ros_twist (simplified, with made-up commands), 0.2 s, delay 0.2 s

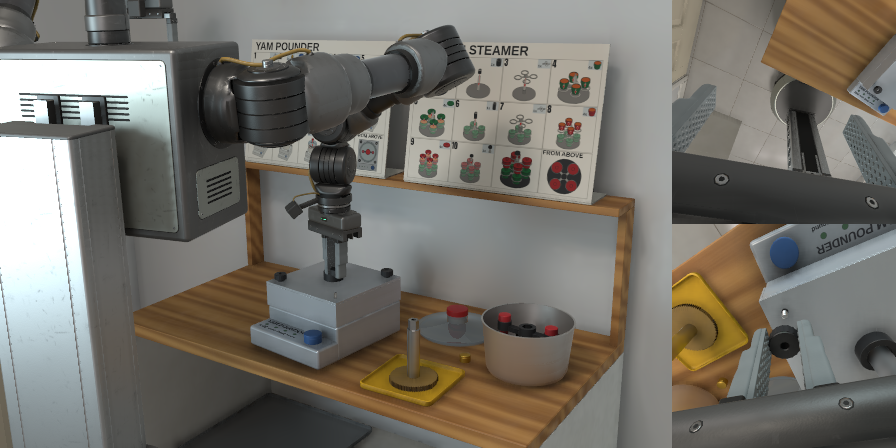R 416 -199 186, 0 0 -100, 48 88 0, 24. L 559 297 590, 0 0 -100, 0 -100 0, 110. Camera -965 -808 703, 88 39 -27, 39 -92 -3

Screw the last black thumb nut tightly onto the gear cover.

right_twist: {linear: {x: -0.001, y: 0.002, z: -0.010}, angular: {x: 0.00, y: 0.00, z: 0.00}}
right_gripper: {position: 0.000}
left_twist: {linear: {x: 0.000, y: 0.000, z: 0.000}, angular: {x: 0.00, y: 0.00, z: 0.00}}
left_gripper: {position: 0.110}
